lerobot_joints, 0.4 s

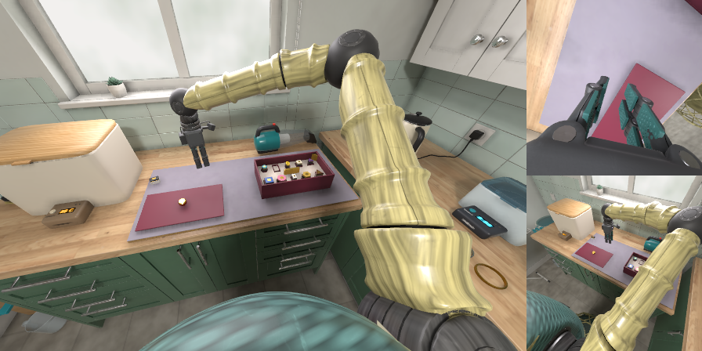R joints 119 22 61 94 -62 -73 -33, 758 6 141, -1 0 -100, -100 -7 1, 30. Torso joints 638. Base. Head -20 42. Camera 129 -30 583, 69 -26 -67, -35 -94 0
{"j1.pos": 119.3, "j2.pos": 21.6, "j3.pos": 60.7, "j4.pos": 94.4, "j5.pos": -62.5, "j6.pos": -72.8, "j7.pos": -32.8, "grip.pos": 26, "t1.pos": 637.6, "forward.pos": 0.0, "left.pos": 0.0, "turn_left.pos": 0.0, "pan.pos": -20.3, "tilt.pos": 42.2}

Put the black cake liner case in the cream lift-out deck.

{"j1.pos": 115.8, "j2.pos": 11.1, "j3.pos": 63.2, "j4.pos": 82.5, "j5.pos": -61.2, "j6.pos": -74.3, "j7.pos": -35.2, "grip.pos": 26, "t1.pos": 637.8, "forward.pos": 0.0, "left.pos": 0.1, "turn_left.pos": 0.0, "pan.pos": -20.3, "tilt.pos": 42.2}
